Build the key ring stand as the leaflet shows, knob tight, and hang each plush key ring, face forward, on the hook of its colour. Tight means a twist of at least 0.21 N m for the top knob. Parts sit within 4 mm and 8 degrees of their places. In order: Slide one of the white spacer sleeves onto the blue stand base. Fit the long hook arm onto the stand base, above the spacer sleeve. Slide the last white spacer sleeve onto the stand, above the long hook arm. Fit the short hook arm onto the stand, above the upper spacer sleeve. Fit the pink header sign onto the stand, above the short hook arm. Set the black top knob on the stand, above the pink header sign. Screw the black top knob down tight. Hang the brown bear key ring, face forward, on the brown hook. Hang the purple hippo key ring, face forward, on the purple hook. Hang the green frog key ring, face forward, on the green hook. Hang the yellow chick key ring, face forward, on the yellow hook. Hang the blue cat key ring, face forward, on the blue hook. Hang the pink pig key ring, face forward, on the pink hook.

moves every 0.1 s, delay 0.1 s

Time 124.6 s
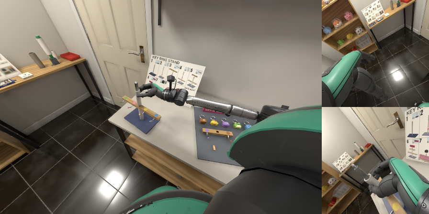C546 R474589363405526485484500599019t515528624i523562625m507561625r490543556l478542551e595567302 L372524232510598518587500450096t515512623i521394624m504394625r487393622l472396602e418518143 E475543

R500510500
R500505500
R500502500500500499500
R500502500
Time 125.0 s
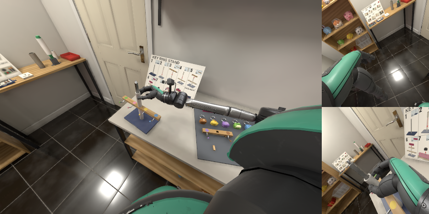C545 R473592363405526485484499599019t515528625i524562625m507561624r490543556l478542551e594568302 L372524232510598518587500450096t515512623i521394624m504394625r487393622l472396602e418518143 E475543

hold
Rt500512497i499495499m499494498
Rt500504499i500498499m500498499
Rt500499500i500501500m500501500
Rt500499500i500501500m500501500
Rt499498500i500502500m500502500
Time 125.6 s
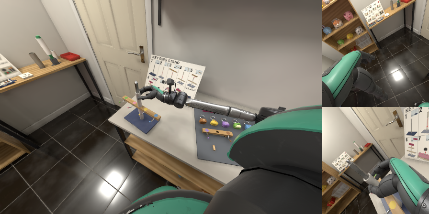C545 R474592363405526485484500599022t516526625i524563625m507562624r490543556l478542551e594568302 L372524232510598518587500450096t515512623i521394624m504394625r487393622l472396602e418518143 E475543

Rt499498500i500503500m500502500
Rt499495500i500506500m500507500r500499501l500499501
Rt499492499i500511500m500512500r500499502l501498504
Rt500494500m500510501r500498506l500499503
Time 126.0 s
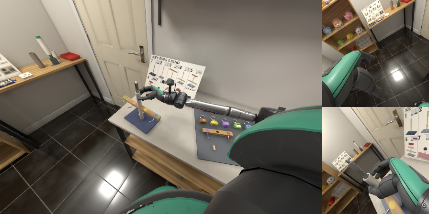C546 R474592363405526485484500599033t515521625i524570625m507569624r490542557l478541552e594568301 L372524232510598518587500450096t515512623i521394624m504394625r487393622l472396602e418518143 E475543

Ri499506500m500507501r500499504l501498506
Rt500499500r500497504l500499503
Rr500499505l500500503
R502499500l500500502
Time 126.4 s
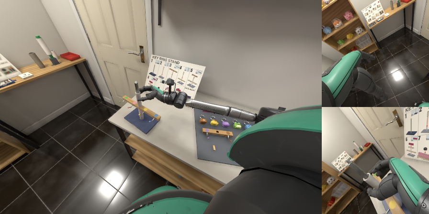C546 R474592363405526485484500599043t515518624i523575625m507575625r490539563l478540557e594568301 L372524232510598518587500450096t515512623i521394624m504394625r487393622l472396602e418518143 E475543

R511497502
R521495503
R528496504501500498500r500500501l501500501
R532500505502500494500
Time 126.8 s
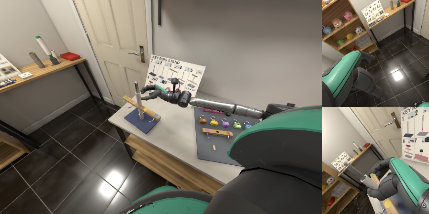C546 R480591364405527485484499599043t515518624i523575625m507575625r490540565l478540558e597564301 L372524232510598518587500450096t515512623i521394624m504394625r487393622l472396602e418518143 E475543

R536511506504500487500
R540522506506500480500l500499501
R545527504506501477500
R550526501506501476500
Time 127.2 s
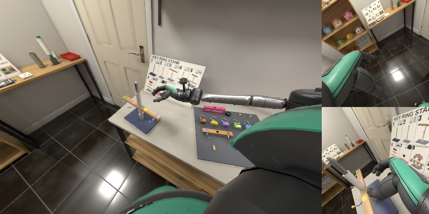C546 R496598366413548488484496599043t515518624i523575625m507575625r490540566l479539560e605549301 L372524232510598518587500450096t515512623i521394624m504394625r487393622l472396602e418518143 E475543

R553524496505501478500
R554520491504502480500
R555517488503502482500
R555513487503502484500
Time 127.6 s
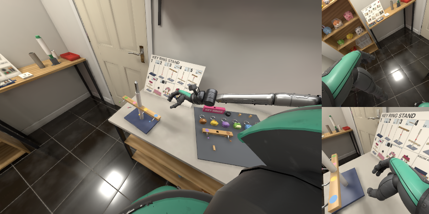C546 R523609364435576496485493599043t515518624i523575625m507575625r490540566l479539560e614537291 L372524232510598518587500450096t515512623i521394624m504394625r487393622l472396602e418518143 E475543

R555512485502503486500e516486469 Le500500500
R555511484502503487500
R555509484502503488500
R555510482501504487500
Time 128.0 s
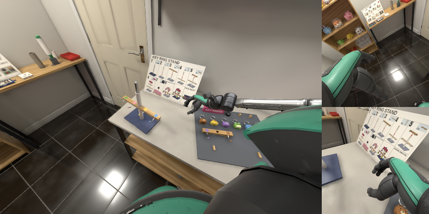C546 R548614358451587501489492599043t515518624i523575625m507576625r490540566l479539560e620531277 L372524232510598518587500450096t515512623i521394624m504394625r487393622l472396602e418518143 E475543

R554510480500505487500
R553510479499506487500
R552512476498507487500
R549512474498509487500
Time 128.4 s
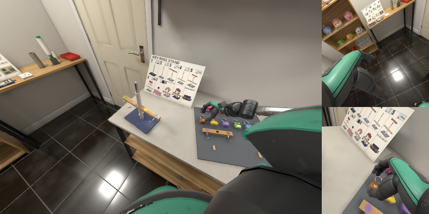C546 R573619349469595504496494600043t515518624i523575625m507576625r490540566l479539560e623525264 L372524232510598518587500450096t515512623i521394624m504394625r487393622l472396602e418518143 E475543

R542511473497510489500
R533509474496511490500
R522507479496509492500
R513505485497507495500
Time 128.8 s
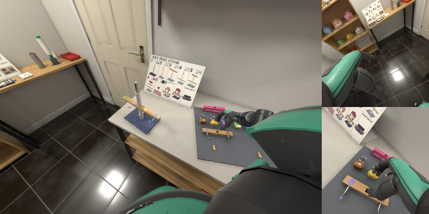C545 R588624339485599503511498599043t515518624i523575625m507576625r490540566l479539560e624525252 L372524232510598518587500450096t515512623i521394624m504394625r487393622l472396602e418518143 E475543

R506503492
hold
R501500500499500500500
R500500501
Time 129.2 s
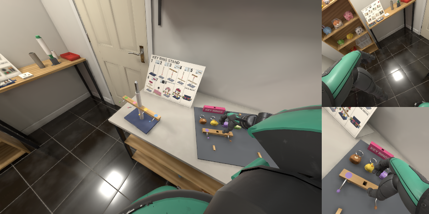C546 R590624337486599502514500599043t515518624i523575625m507576625r490540566l479539560e624524251 L372524232510598518587500450096t515512623i521394624m504394625r487393622l472396602e418518143 E475543

hold
R499501500
R498508499
R496516498
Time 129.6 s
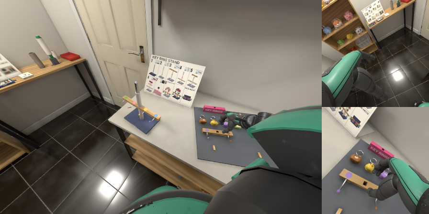C546 R590625337486599502514500599043t515518624i523575625m507576625r490540566l479539560e624525251 L372524232510598518587500450096t515512623i521394624m504394625r487393622l472396602e418518143 E475543

R495520499e501518505
R495521499500499500500e501518504
R496518500
R497513500
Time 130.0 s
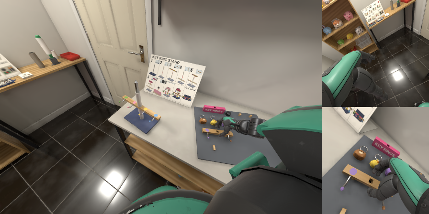C546 R588634336486599502513500599043t515518624i523575625m507576625r490540566l479539560e624532254 L372524232510598518587500450096t515512623i521394624m504394625r487393622l472396602e418518143 E475543

R498507500
hold
hold
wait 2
Rt500503500i500498500m500497500
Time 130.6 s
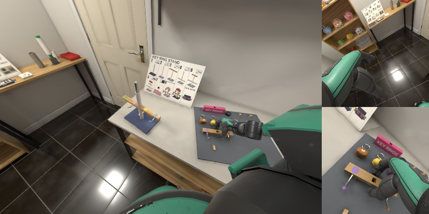C546 R587636336487599502513500599043t515518624i523575625m507575625r490540566l479539560e624534255 L372524232510598518587500450096t515512623i521394624m504394625r487393622l472396602e418518143 E475543

Rt500505500i500495500m500495500
Rm500495500
Rt500504500i500495500m500495500
Rt500504500i500495500m500495500
Rt500504500i500495500m500495500
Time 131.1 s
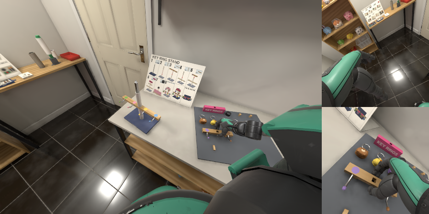C546 R587636336487599502513500599032t515523624i523570625m507569625r490540566l479539560e624534255 L372524232510598518587500450096t515512623i521394624m504394625r487393622l472396602e418518143 E475543

Rt500504500i500495500m500495500
Rt500504500i500495500m500495500
Rt500501500i500495500m500495500
Rt500505499i500498499m500498499
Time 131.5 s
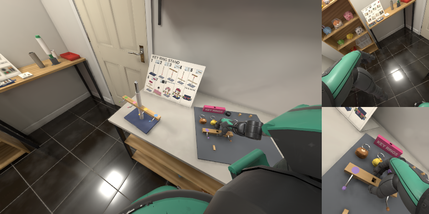C546 R587636336487599502513500599024t515526625i524564626m507564626r490540566l479539560e624534255 L372524232510598518587500450096t515512623i521394624m504394625r487393622l472396602e418518143 E475543

Rt501516496i499494498m499494497r500501498l500501498
Rt502527491i499490496m499490495r500500497l501500497
R500498500t503529490i498488496m499487494
R500488500t503528490i498486496m499486494r500500497l501501497
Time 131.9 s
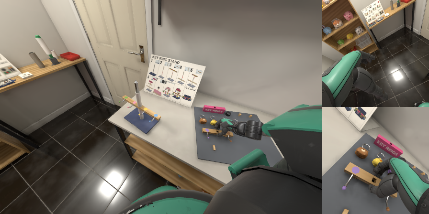C546 R587636336487599502513500599021t515528624i524564625m506564625r490540564l479539558e624534255 L372524232510598518587500450096t515512623i521394624m504394625r487393622l472396602e418518143 E475543

R498478502r500500497l501500497
R487474509500501501500i498486495
R475475517r500500497l500500498
R463479526500502502500e499508524
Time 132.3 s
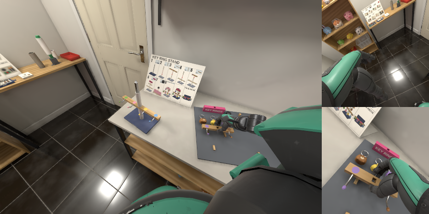C545 R582626340486599502514500599020t515528624i523563625m505563625r490540561l479539554e624529256 L372524232510598518587500450096t515512623i521394624m504394625r487393622l472396602e418518143 E475543

R456482531499502503500r500501497l500500498
R453483533499502503500
R453483532500503503500r500501498l500501498
R453481532500503503500
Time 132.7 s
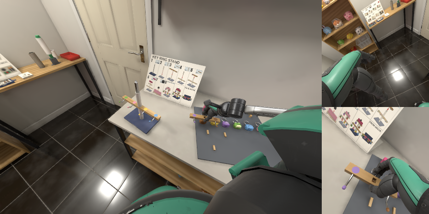C546 R564619351482598501517502599020t515528624i523563625m505563625r491541558l479539553e623533268 L372524232510598518587500450096t515512623i521394624m504394625r487393622l472396602e418518143 E475543

R453479530500503503500
R454476529500505503500t502528489r499501499l500501499
R455473527501506503500
R456469525501507504500
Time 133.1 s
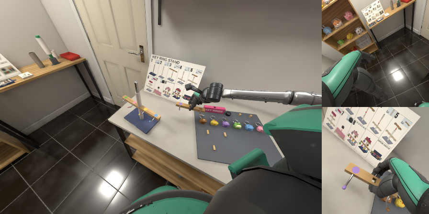C546 R541608366477597503524503597020t515528624i523563625m505563625r490542557l478541551e614536291 L372524232510598518587500450096t515512623i521394624m504394625r487393622l472396602e418518143 E475543

R456467522500508504500t502527490r500502499l500501500
R457464519500509504500e474492534
R459462517501510505500
R460458515501512505500
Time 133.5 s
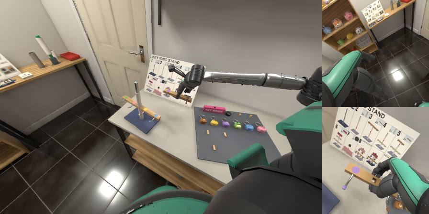C546 R522593374471595507537504593020t515528624i523563625m505563625r490543556l478542551e602533306 L372524232510598518587500450096t515512623i521394624m504394625r487393622l472396602e418518143 E475543

R461458512500513505500
R460456509501512504500
R459457505501511502500
R456460500500510500500
